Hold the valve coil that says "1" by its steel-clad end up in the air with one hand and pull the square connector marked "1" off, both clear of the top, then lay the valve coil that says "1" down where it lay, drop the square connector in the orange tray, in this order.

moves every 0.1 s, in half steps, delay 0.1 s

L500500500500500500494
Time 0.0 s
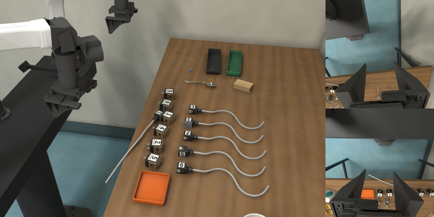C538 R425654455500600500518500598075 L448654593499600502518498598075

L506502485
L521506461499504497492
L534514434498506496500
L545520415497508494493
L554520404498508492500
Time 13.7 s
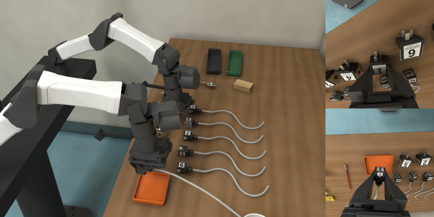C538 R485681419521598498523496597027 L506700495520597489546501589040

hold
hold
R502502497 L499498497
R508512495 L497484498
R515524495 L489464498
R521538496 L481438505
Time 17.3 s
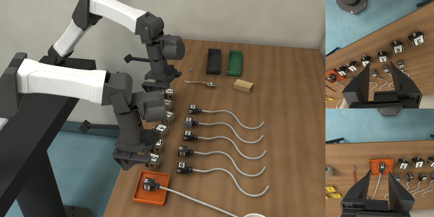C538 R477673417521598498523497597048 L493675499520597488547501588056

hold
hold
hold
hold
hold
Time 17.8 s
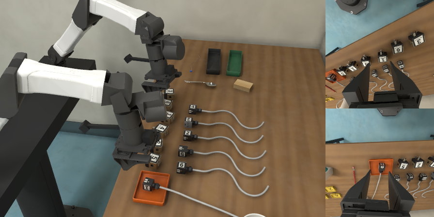C538 R477673417521598498523497597048 L493675499520597488547501588056

done
